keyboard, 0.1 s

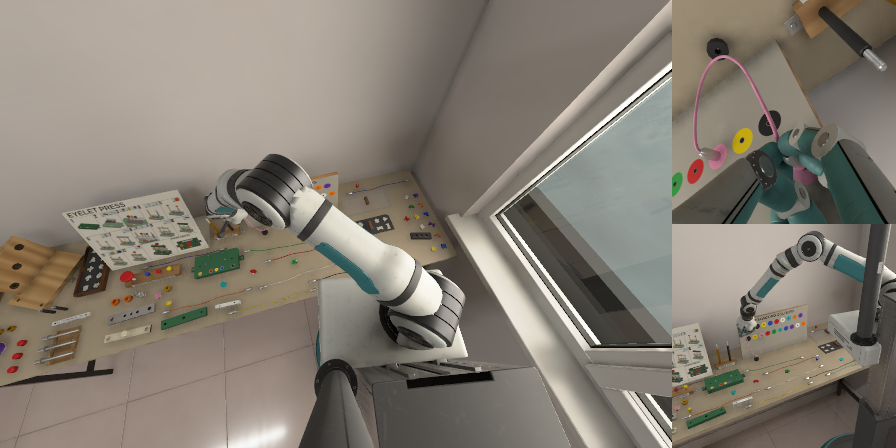R -394 798 494, -13 88 45, -24 -47 85, 29, tips 0 28 100, 6 -1 143, 11 16 146, -13 15 145, -9 -1 144. Base. Camera 996, 0 88 48, 100 0 0

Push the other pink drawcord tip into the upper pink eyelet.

> d1 r1 w2 i1 x1 middle 4 0 2 ring -2 1 4
